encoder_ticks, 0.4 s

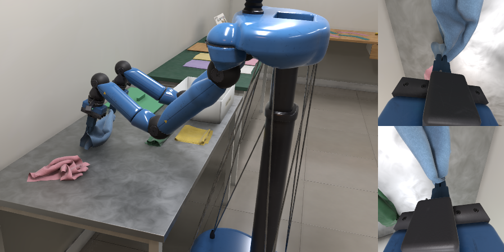R joints -10 38 83 -3 -106 -83, 677 -122 910, 27 0 -96, 96 4 27, 2. L joints -12 38 83 -3 -106 -81, 671 106 909, 27 0 -96, -96 3 -27, 2. Torso joints 591. Base. Camera -180 1552 1612, 25 -89 -38, -96 -29 4
1935,2482,2991,2017,847,1098,2,1915,2479,2996,2012,841,1126,2,591,0,0,2048

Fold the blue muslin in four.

1933,2446,3068,2008,832,1121,0,1919,2449,3063,2003,836,1130,0,591,0,0,2048
